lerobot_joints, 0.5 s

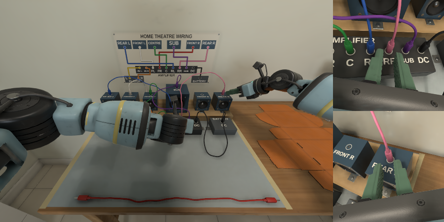R joints 125 48 -90 67 -72 38 -21, 771 -321 145, 70 43 -57, 52 -85 1, 19. L joints 129 9 -106 96 -143 66 93, 631 -59 74, 79 -20 -58, -24 -97 0, 19. Torso joints 315. Base. Head 0 37. Camera 230 0 430, 80 0 -60, 0 -100 0
{"right_j1.pos": 125.0, "right_j2.pos": 47.9, "right_j3.pos": -90.5, "right_j4.pos": 66.5, "right_j5.pos": -72.3, "right_j6.pos": 38.1, "right_j7.pos": -21.5, "right_grip.pos": 17, "left_j1.pos": 129.3, "left_j2.pos": 9.0, "left_j3.pos": -106.3, "left_j4.pos": 95.7, "left_j5.pos": -143.2, "left_j6.pos": 65.7, "left_j7.pos": 92.6, "left_grip.pos": 17, "t1.pos": 314.6, "forward.pos": 0.0, "left.pos": 0.0, "turn_left.pos": 0.0, "pan.pos": 0.1, "tilt.pos": 36.7}

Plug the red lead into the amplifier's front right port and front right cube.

{"right_j1.pos": 135.9, "right_j2.pos": 57.0, "right_j3.pos": -94.1, "right_j4.pos": 81.9, "right_j5.pos": -78.6, "right_j6.pos": 57.8, "right_j7.pos": -19.7, "right_grip.pos": 21, "left_j1.pos": 140.0, "left_j2.pos": 17.1, "left_j3.pos": -105.4, "left_j4.pos": 110.2, "left_j5.pos": -120.5, "left_j6.pos": 68.2, "left_j7.pos": 73.2, "left_grip.pos": 21, "t1.pos": 314.1, "forward.pos": 0.0, "left.pos": 0.0, "turn_left.pos": 0.0, "pan.pos": 0.1, "tilt.pos": 36.7}
